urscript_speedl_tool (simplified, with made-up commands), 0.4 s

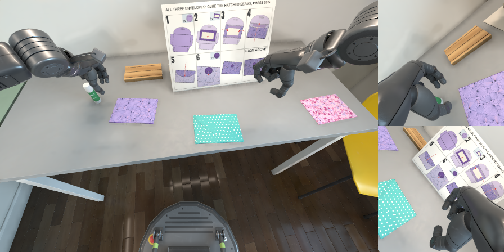R 221 322 332, 0 100 0, -50 0 86, 21, tips 17 22 107, 17 72 108, 6 44 74, -10 40 66, -21 39 60. L -301 384 408, 1 100 4, 12 4 -99, 36, tips 15 -21 124, 24 -73 125, 6 -72 125, -10 -40 66, -21 -39 60. Base. Head 0 49. Camera 494, 0 85 53, 100 0 0

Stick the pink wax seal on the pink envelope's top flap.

right: speedl(in_tool([0.000, 0.000, 0.000, 0.00, 0.00, 0.00]), a=5)
right: rq_move(199)
right: set_thumb([0.000, 0.000, 0.000])
right: set_index([0.000, 0.000, 0.000])
right: set_middle([0.000, 0.000, 0.000])
right: set_ring([0.000, 0.000, 0.000])
right: set_little([0.000, 0.000, 0.000])
left: speedl(in_tool([0.218, 0.098, 0.019, 0.08, 0.06, 0.57]), a=5)
left: rq_move(159)
left: set_thumb([0.000, 0.000, 0.000])
left: set_index([0.000, 0.000, 0.000])
left: set_middle([0.000, 0.000, 0.000])
left: set_ring([0.000, 0.000, 0.000])
left: set_little([0.000, 0.000, 0.000])
set_base([0.000, 0.000, 0.000])
set_head([0.00, 0.00])
